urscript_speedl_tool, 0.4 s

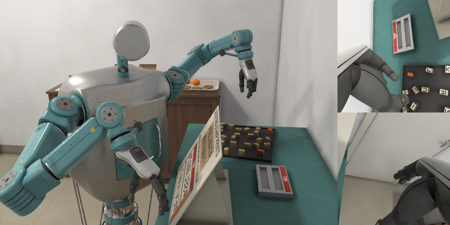R -65 473 732, 0 100 0, 71 0 -71, 96, tips 15 -12 123, 21 106 124, 4 106 125. L 305 384 1355, -5 95 30, -38 -30 87, 18, tips 15 -24 124, 15 -70 125, 6 -43 74. Base. Camera 650, -1 32 95, 100 3 0

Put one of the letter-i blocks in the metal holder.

speedl(in_tool([0.000, 0.000, 0.000, 0.00, 0.00, 0.00]), a=5) # right
rq_move(0) # right
set_thumb([0.000, 0.000, 0.000]) # right
set_index([0.000, 0.000, 0.000]) # right
set_middle([0.000, 0.000, 0.000]) # right
speedl(in_tool([-0.157, 0.178, 0.011, -0.16, -0.14, 0.27]), a=5) # left
rq_move(207) # left
set_thumb([0.000, 0.000, 0.000]) # left
set_index([0.000, 0.000, 0.000]) # left
set_middle([0.000, 0.000, 0.000]) # left
set_base([0.000, 0.000, 0.000])
